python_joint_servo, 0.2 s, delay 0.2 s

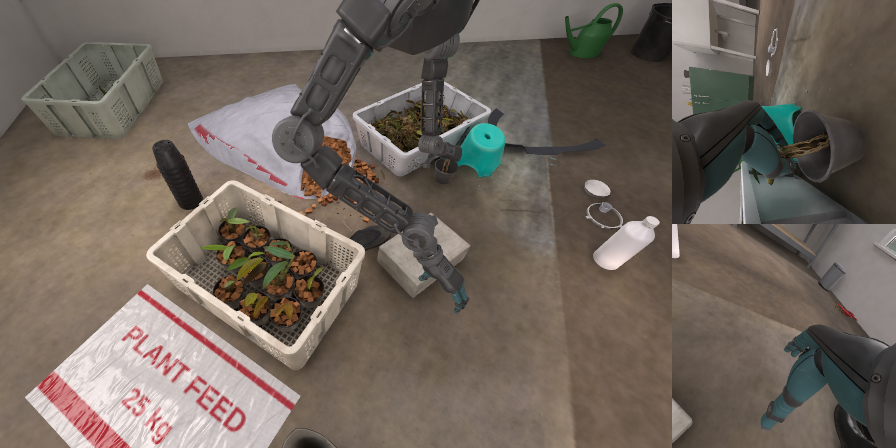R joints -25 35 -10 98 12 -32 25, 366 -353 288, 0 0 -100, 100 0 0, 96, tips 15 -12 123, 21 106 124, 4 106 125, -13 107 122. L joints -23 9 -30 50 111 65 -84, 76 354 113, -29 62 -73, -91 -42 -1, 10, tips 15 -28 124, 15 -62 125, 7 -44 70, -10 -41 63. Torso joints 29. Base. Camera 406 -860 1130, -38 47 -79, 78 63 0
right.servo_j([-0.433, 0.613, -0.177, 1.716, 0.215, -0.556, 0.442])
right.gripper.move(0.096)
right.move_thumb(0.015, -0.012, 0.123)
right.move_index(0.021, 0.106, 0.124)
right.move_middle(0.004, 0.106, 0.125)
right.move_ring(-0.013, 0.107, 0.122)
left.servo_j([-0.401, 0.155, -0.526, 0.868, 1.941, 1.139, -1.471])
left.gripper.move(0.010)
left.move_thumb(0.015, -0.028, 0.124)
left.move_index(0.015, -0.062, 0.125)
left.move_middle(0.007, -0.044, 0.070)
left.move_ring(-0.010, -0.041, 0.063)
torso.move(0.029)
base.move(0.000, 0.000, 0.000)

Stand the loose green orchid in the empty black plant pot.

right.servo_j([-0.432, 0.614, -0.177, 1.716, 0.217, -0.555, 0.442])
left.servo_j([-0.268, 0.083, -0.552, 0.578, 1.888, 1.094, -1.323])
left.gripper.move(0.000)
left.move_thumb(0.016, -0.031, 0.124)
left.move_index(0.015, -0.060, 0.124)
left.move_middle(0.006, -0.044, 0.070)
left.move_ring(-0.010, -0.040, 0.063)
